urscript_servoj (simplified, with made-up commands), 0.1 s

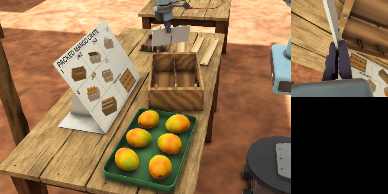R joints -3 44 15 77 -40 81 -44, 635 101 209, -10 -12 -99, -68 73 -2, 3. Torso joints 531. Camera 348 1374 708, 25 -80 -54, -96 -28 -4
servoj([-0.0589, 0.7749, 0.2608, 1.3398, -0.6982, 1.4105, -0.7614])
rq_move(246)
set_torso([0.531])

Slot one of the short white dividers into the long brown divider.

servoj([-0.1646, 0.7695, 0.2402, 1.3268, -0.6332, 1.4449, -0.5160])
rq_move(255)
